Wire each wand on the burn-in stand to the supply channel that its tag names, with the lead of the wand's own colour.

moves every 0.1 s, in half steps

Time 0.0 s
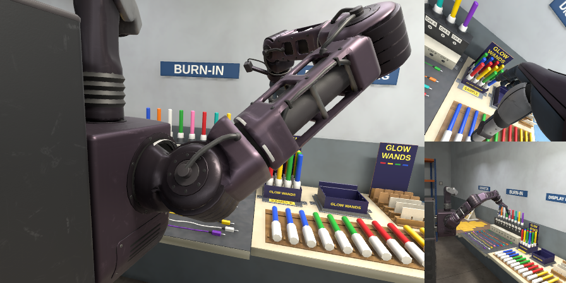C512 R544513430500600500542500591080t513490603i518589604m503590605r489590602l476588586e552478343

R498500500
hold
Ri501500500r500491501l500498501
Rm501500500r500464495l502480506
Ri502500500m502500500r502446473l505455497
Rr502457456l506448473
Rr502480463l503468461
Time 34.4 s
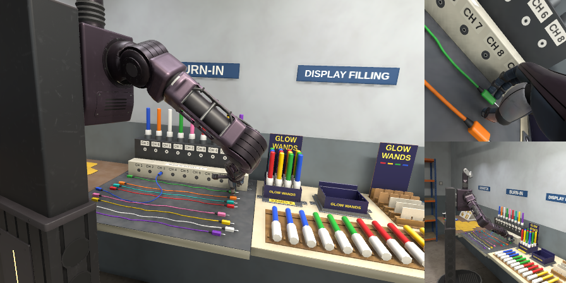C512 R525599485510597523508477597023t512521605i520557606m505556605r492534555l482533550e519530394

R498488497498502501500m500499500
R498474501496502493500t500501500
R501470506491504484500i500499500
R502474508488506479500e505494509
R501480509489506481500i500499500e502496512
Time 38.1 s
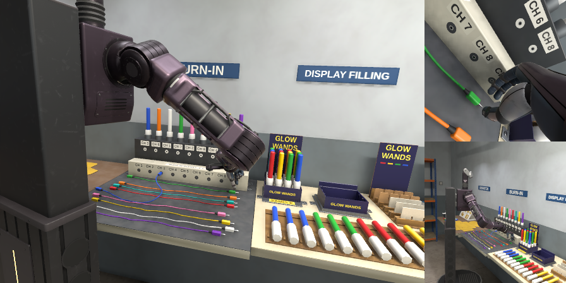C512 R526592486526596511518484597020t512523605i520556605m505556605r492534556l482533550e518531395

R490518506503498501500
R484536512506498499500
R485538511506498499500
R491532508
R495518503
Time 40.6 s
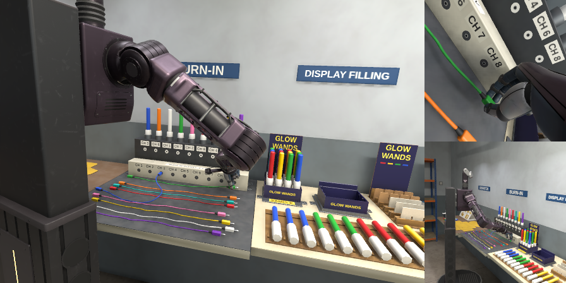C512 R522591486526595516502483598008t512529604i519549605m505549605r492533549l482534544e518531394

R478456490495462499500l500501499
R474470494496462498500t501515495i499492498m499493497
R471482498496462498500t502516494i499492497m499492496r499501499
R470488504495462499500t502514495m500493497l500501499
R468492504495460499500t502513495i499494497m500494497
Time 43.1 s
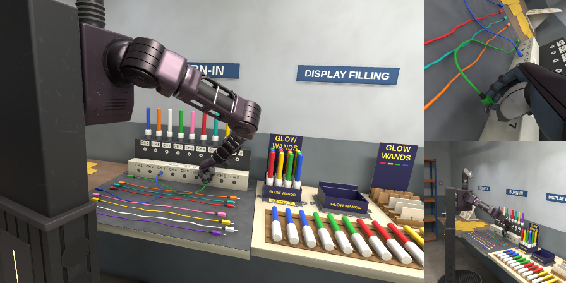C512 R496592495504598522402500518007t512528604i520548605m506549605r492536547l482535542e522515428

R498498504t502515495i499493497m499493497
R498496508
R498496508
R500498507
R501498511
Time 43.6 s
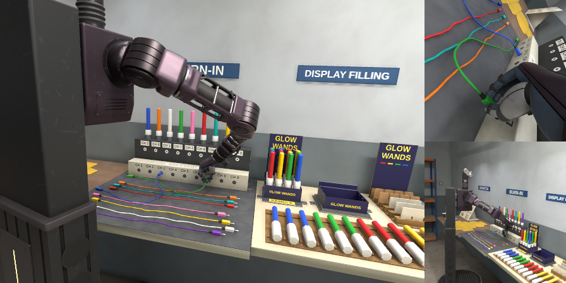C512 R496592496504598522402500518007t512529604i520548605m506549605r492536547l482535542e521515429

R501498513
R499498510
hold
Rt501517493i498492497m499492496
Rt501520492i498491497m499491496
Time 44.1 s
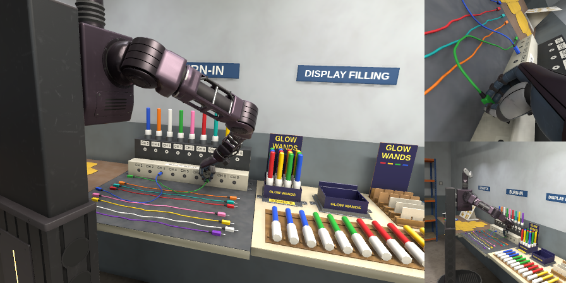C512 R496592498504598522402500518007t513529604i520548605m506549605r492536547l482535542e520515430

R499500503t502523490i497489496m499490495
R500500507t502523490i497488495m499489494
R500500512
R502498511i498487495
hold
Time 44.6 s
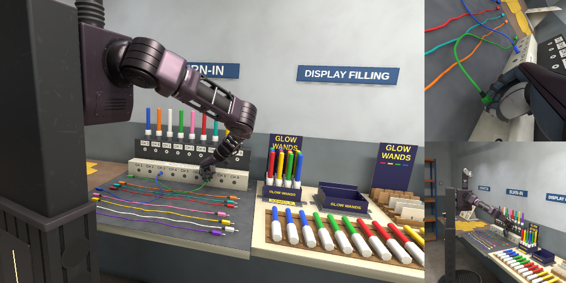C512 R497592499504598521402500518006t514530604i520549605m506548605r492536547l482535542e519516431

hold
R500500504
Rt500518493i497491496m499492496
R498500501t500506498i499497499m500497499
R497500499t500499500i500501500m500501500
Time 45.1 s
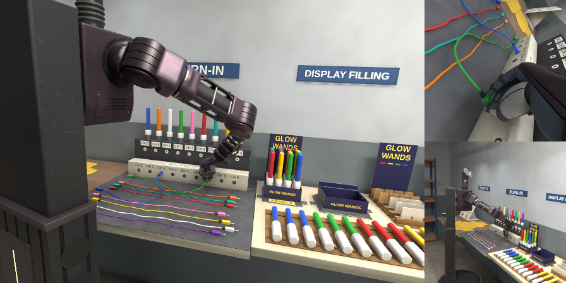C512 R497592499504598522402500518008t513529604i521549605m506549605r492536547l482535542e520516431

R497500499t500497500i501503500m500503500
R498502497500502500500t500496500i500504500m500504500
R496506489502504499500
R496510481503506498500i500502500e511496482
R497508486503504498500i500502500m500501500r500500501l500500501
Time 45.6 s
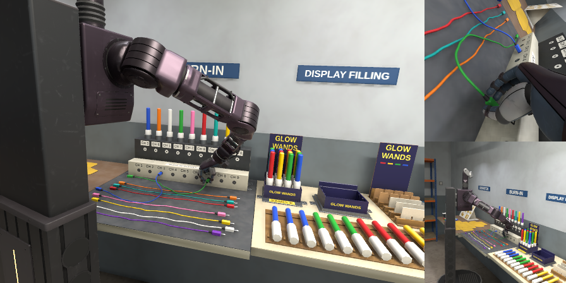C512 R496593497505597523402500521016t513525604i521553605m506553605r492536547l482535542e521515429

Rm500501500r500497503l501497503
Ri499501500r500499504l500499503
Rt499504500i499494500m500495500r500498508l501498507
Ri499494500
Ri500494500m500495500
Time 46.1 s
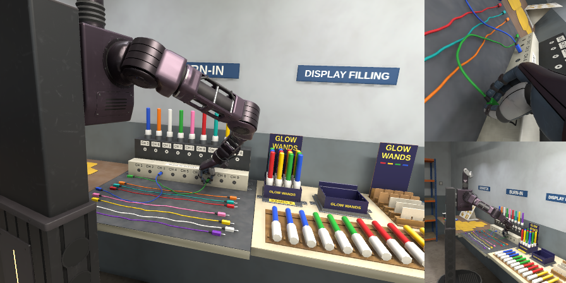C512 R496594496505597524402500521010t513527604i520550606m506550606r492533555l482533550e521515428

Rt500504500i500494500m500499500r500500501l500500501
Rt500499500i500494500
hold
Rt502520492i497490495m499489495r500500499l500500499
Rt505536481i496484491m498483490r500500497l500500498
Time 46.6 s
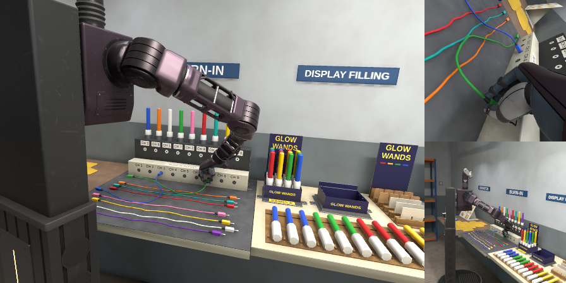C512 R496594496505597523402500521007t512527604i520545606m506548605r492534555l482533550e521515428

Rt505533483i496486492m499485492l501500498
Rt506535480i497482490m498483490l501500498
R501498502t506537478i496480490m499481489r500500498l501501498
R504496507t507539475i493481489m502480488r500500498
R507496512t508542471i494477487m500477486r500500498l500500498
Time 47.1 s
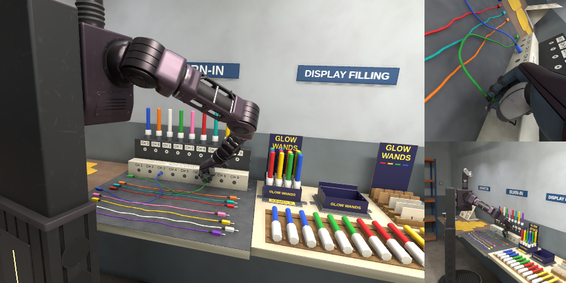C512 R496593496505597523402500521004t512530603i520546605m505548605r492534552l483533547e521515428

R510496517t509544466i494474484m499475483r500500498l500500498
R512498521i493474485m498474483r500500498
R512498525t508544466r500500498l500500498
R514496529r500501498l500501498
R515498526
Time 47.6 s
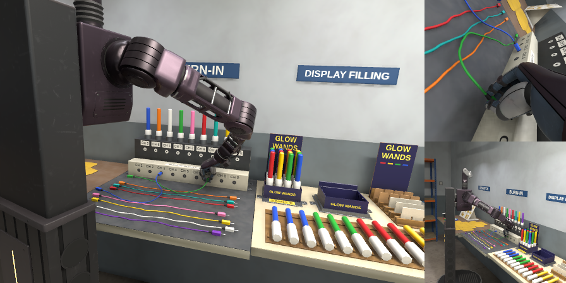C512 R498593498505597523402500520003t514533603i521547606m506550606r492534549l482533544e519516431

Ri491471483m497471481
hold
Rr499501499l500501499
R510496517t507542468i491473485m497473483
R503498510t504534479i493479489m497478487r500500501l500500501
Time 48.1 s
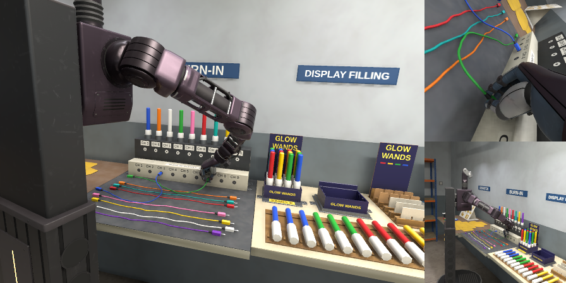C512 R498593498505597523402500520003t515533603i522548606m506551606r491535547l482535543e519516431

R498498501t500511495i497493496m499492495r500499504l500499503
R497498499t498493501i498506499m499503499r500499507l501498506
R500494500t499490501i499508499m499505499l500499503
R498476497500504500500t499490501i499508499
R498458488500508500500i498506500m499503500r500500502l500500501
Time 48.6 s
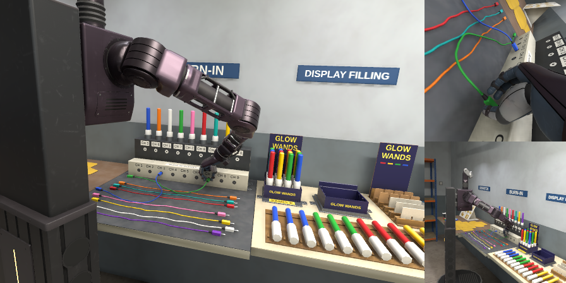C512 R498590498506597523403500522019t513523604i521556605m505555605r491534554l482533547e521514429

R497454474500520500500t500498500i499502500m500501500
R500460468500530500500t500501500i500499500e534454455
R507474468503536501500m500499500l500500501
R516490475503536501500l500500501
R520500479501538502500
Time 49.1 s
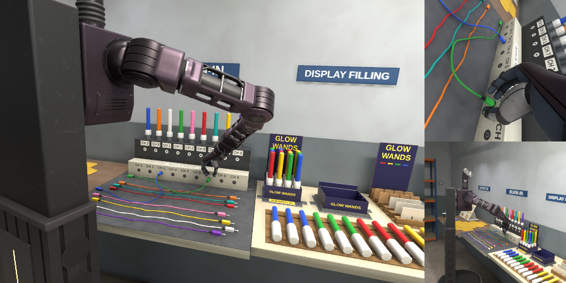C512 R500583491512597522413500549019t513523604i520556605m505556605r492534555l482533549e529505418

R522504483501538502500
R522506483501536502500l501500501
R524506482501536502500
R522506483501538502500e505502472
R521506481503538501500
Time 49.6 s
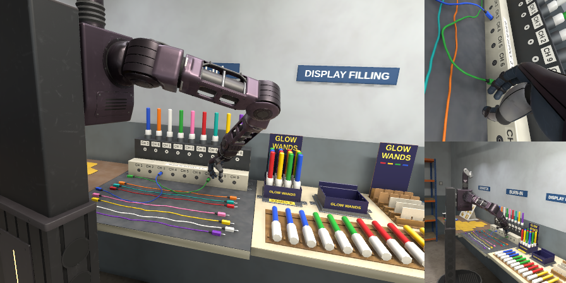C512 R507585486517597519432498573019t513523604i520556605m505555605r492534555l482533550e531502412

R523508480503538501500
R525508483503538501500
R526506485503538501500
R528506484502538499500
R525506483502538499500
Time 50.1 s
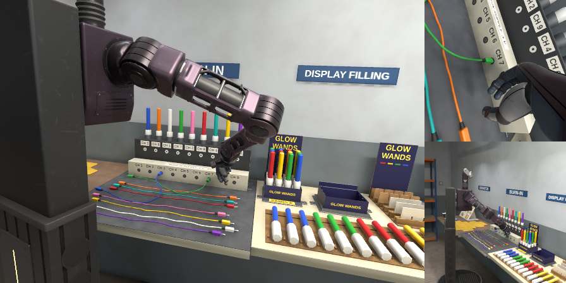C512 R515587481522597513464496593019t513523604i520556605m505555605r492534555l482533550e529511399

R525508483503536501500
R525508483503536501500
R525506483503538501500
R525506483503538501500
R525506483503538501500
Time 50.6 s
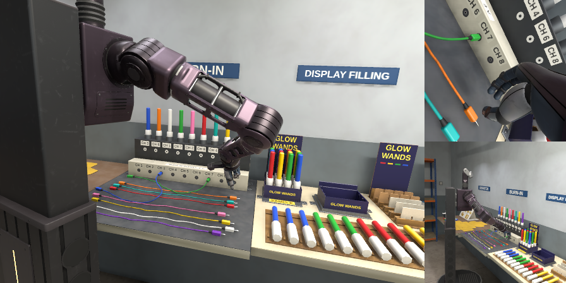C512 R522589476525597507498493600019t513523604i520556605m505555605r492534555l482533550e527517392

R522506485500534500500
R518506487500528500500
R513504490500520500500
R506502494502512499500
R502500499502506499500
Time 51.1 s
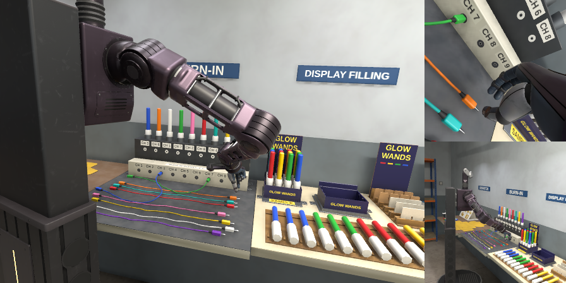C512 R526590473525597503518492598019t513523604i520556605m505555605r492534555l482533550e525520390

hold
hold
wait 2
R492512502
R488526502498502501500
R485536502
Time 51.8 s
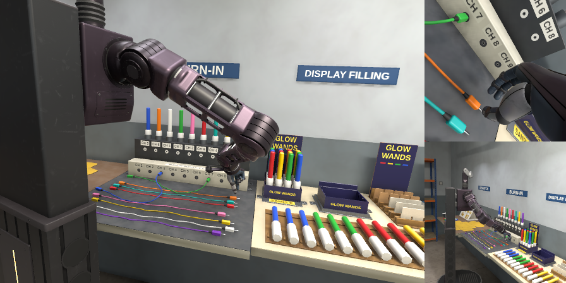C512 R525593474525597502519493598019t513523604i520556605m505555605r492534555l482533550e524522391

R485536502e490520510
R488530502e492516509
R492522502e491512505
R496514500e494508501
Re500502500
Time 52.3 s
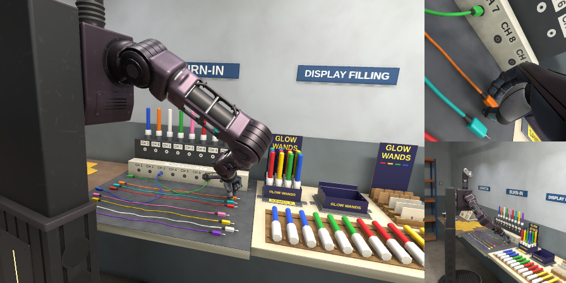C512 R523600474525597502519493598019t512523604i520556605m505555605r492534555l482533550e521526393

hold
Rt501504500i500496500m500495500
hold
Ri500496500m500495500
Rt500504500i500496500m500495500
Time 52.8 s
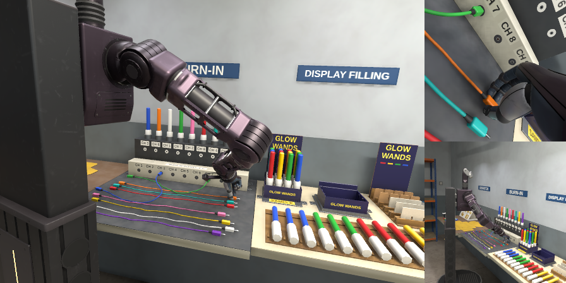C512 R523600474525597502519493598014t512526604i520552605m505551605r492534555l482533550e522526393

Rt500504500i500496500m500495500
Rt500504500i500496500m500495500
Rt501500500i500495500m500500499
Rt501506498i499499499m500497498
Rt502513496i498496498m500494497r500500498l500500498
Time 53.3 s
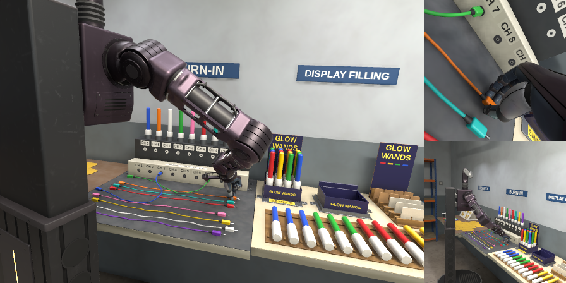C512 R523600474525597502519493598009t512526605i521548606m505548605r492534555l482533550e522526393

Rt502520493i498494497m499491496
Ri499493497r500500497
Ri499492497m499491496l501500498
Rr500500498
Rr500500498l500500498
Rr500500498l500500498
R498490501500496500500
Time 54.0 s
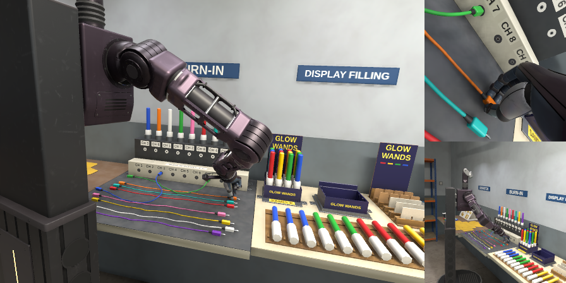C512 R523600474525597502519493598007t512528604i520548605m504548605r492534551l482533546e522526393

R500474500500490500500r500500498l500500498
R497456502499482498500t501515495i499494498m500492497r500500498
R488444502499472498500t501512496i499495498m500494497l500501498
R476444507499466498500r500501498
R465460511499464498500t501514495i498494498m500492496
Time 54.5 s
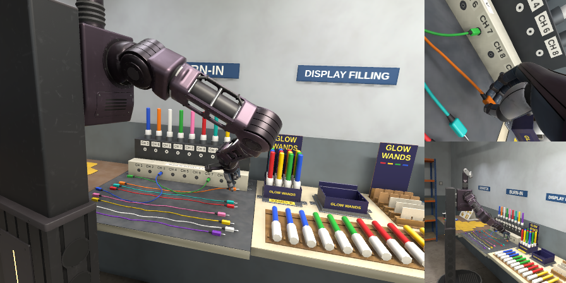C512 R521590474525597506503493600007t512528604i520548605m505548606r492533549l482534544e526517391

R454476517498464501500t501513496i499495498m500493497l500501499
R446488519498462501500r500501499
R441494522497462499500
R440496520497464499500r500501500
R439496521497464499500
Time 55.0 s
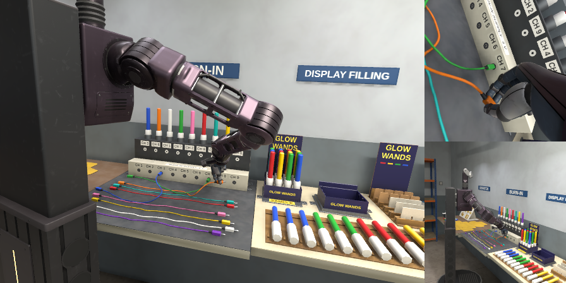C512 R507585480522597513466496594007t512528604i520548605m505548606r492535547l482535543e528515397

R440496520499464498500
R440496520499464498500e502490543
R440498520498464501500
R441498522498464501500
R439496521497464499500
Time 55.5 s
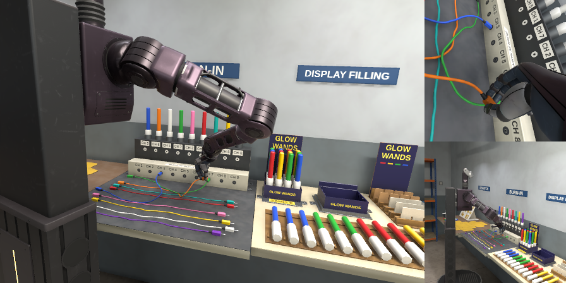C512 R491585485518597518437497578007t512528604i520548605m505548606r492535547l482535543e528513408

R440496520497464499500
R440496520497462499500
R440496520497462499500
R440496520499464498500
R444502523497464499500
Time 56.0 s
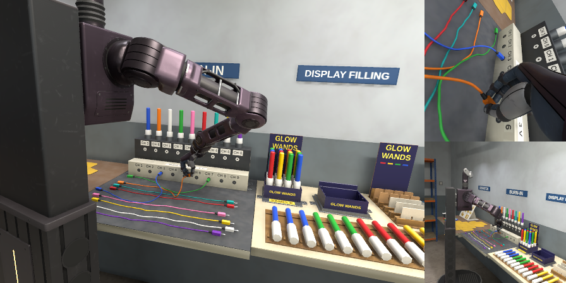C512 R475584491512597522415499552007t512528604i520548605m505548606r492535547l482535543e525509425

R451508523497462499500
R465518527497464499500
R478528531499464498500
R486532529500468500500r499501499e469532530
R494530522500476500500t501515495m500492496
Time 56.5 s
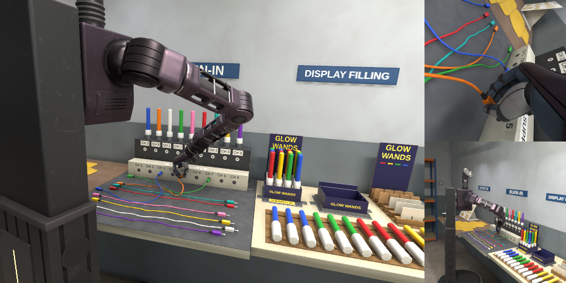C512 R467590499506597523402501522007t512528604i520548605m505548606r492536547l482535543e517510440

R499520514500484500500t501517494i499494498m499491496
Rt501518493i499493498m499490495
R498502501t501515495i499495499m499492496
R497500499t501512496i499496499m500493497
hold
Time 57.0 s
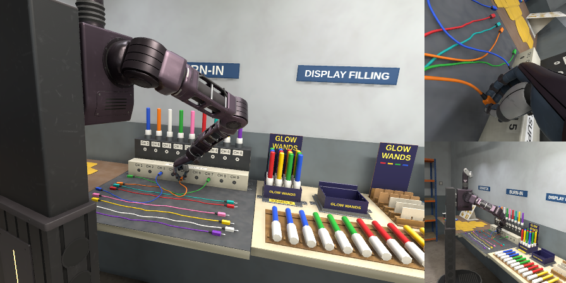C512 R468593501504597523401500515007t512528604i520548605m505548606r491536547l482535542e515514441

Rt501513496i499495498
R499498503500502500500t502515495i499494498m500491496
R501496509498504501500
R499498514498504501500
R500498516
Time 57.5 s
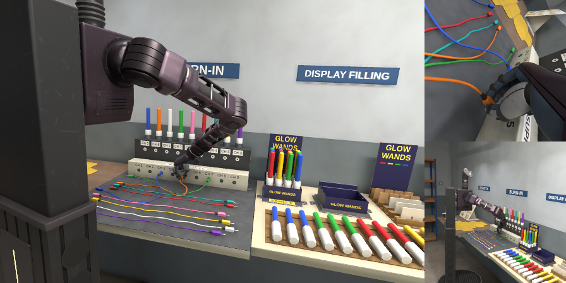C512 R468592502504597522401500517007t512528604i520548605m506548606r491536547l482535542e514514441

R500498512
hold
Rt501517493i498494497m498491495
Rt501520493i498492497m498490495
Rt501522491i498491496m499488494
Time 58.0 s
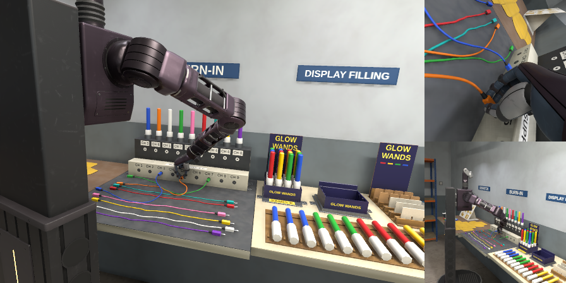C512 R468592504504597522402500517007t513528604i520548605m505548605r491536547l482535542e513514442

hold
R500500504t502523490i498489496m499488493
R501500509t501518493i498493497m498490495
R502500511t501519492i498492497m498489494
R501500509t501521491i498490496m499488494
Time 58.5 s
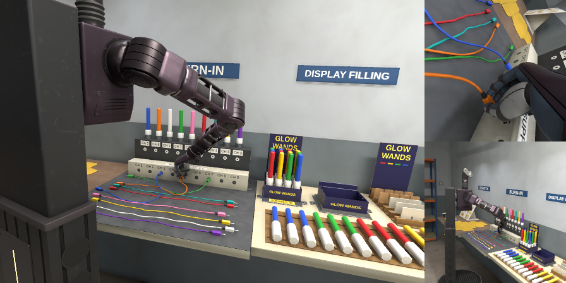C512 R468592504504597522402500517007t513529604i520549605m506548605r491536547l482535542e513515443

Rt501523490i498489496m499487493
hold
Rm498487493
hold
Rt500514495i499494498m498493496
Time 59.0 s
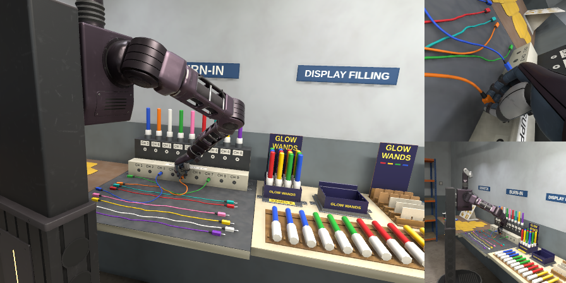C512 R468592505504597522402500517006t513529604i520548605m505548605r491536547l482535542e513515443

R498498501t500501500i500499500m502498500
R497498499t500498500i500502500m503501500
R498500497500502500500t500496500i500504500m501504500
R498504492502504499500t500496499i500505499m502505499
R498506488502506499500i500503500
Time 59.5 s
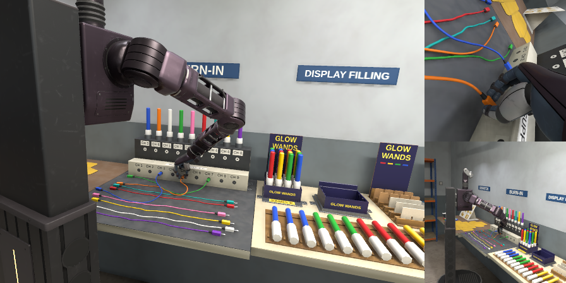C512 R468593504504597523402500519014t513525604i520552605m508551605r491536547l482535542e513514442

R497506486502506499500m501502500
Rt500501500m499503500r500500501l500499501
Ri500501500m498502500r500498505l500498504
Rr500499504l500499503
Rt499504500i500496500m497495500r500498507l501499506
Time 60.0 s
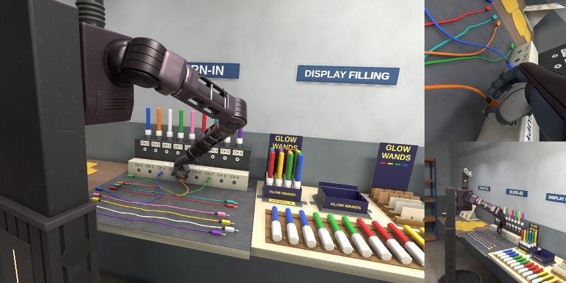C512 R468593503505597523402500522018t513524604i520554605m508555605r491535549l481533545e514514441

Rm498495500
Rm499495500
Rt500497500i500495500m500495500
Ri500495500m500495500
Ri500495500m499500500
